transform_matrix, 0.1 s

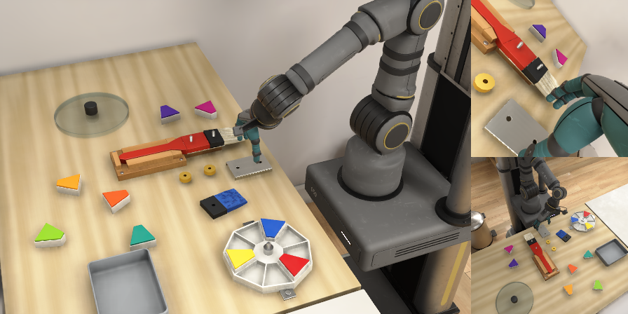R 337 -55 60, 0 -1 -100, 1 -100 1, 68, tips 13 -1 105, 18 80 105, 3 80 106. Base. Camera 716 878 843, -27 -73 -63, -94 35 0
matrix: 1.000 0.012 -0.005 0.337 0.012 -1.000 -0.006 -0.055 -0.005 0.006 -1.000 0.060; gripper: 0.068; thumb: 0.013 -0.001 0.105; index: 0.018 0.080 0.105; middle: 0.003 0.080 0.106
base: 0.000 0.000 0.000

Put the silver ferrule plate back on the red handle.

matrix: 1.000 0.012 -0.006 0.336 0.012 -1.000 -0.003 -0.054 -0.006 0.003 -1.000 0.055; thumb: 0.013 0.000 0.105
